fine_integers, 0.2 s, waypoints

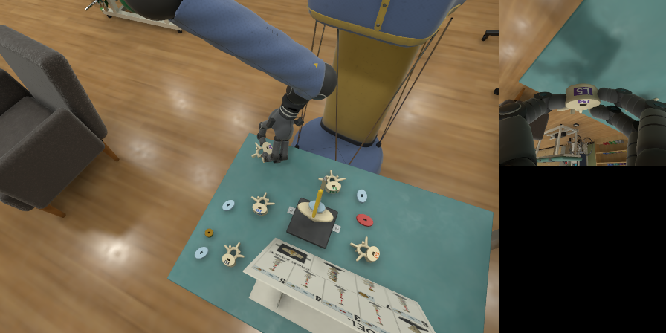R 528 -114 52, 42 -25 -87, 57 82 4, 40, tips 0 -35 159, 15 32 160, -15 23 159. Base. Camera 927 216 871, -34 -36 -87, -57 81 -11
52794,-11417,5231,8062,25170,-1517,3954,0,-3451,15910,1517,3189,16027,-1517,2315,15945,0,0,0

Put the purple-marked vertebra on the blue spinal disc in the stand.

52860,-11415,6218,8081,25167,-1549,2454,0,-2641,15580,1517,2619,15732,-1517,1369,15613,-8,8,0
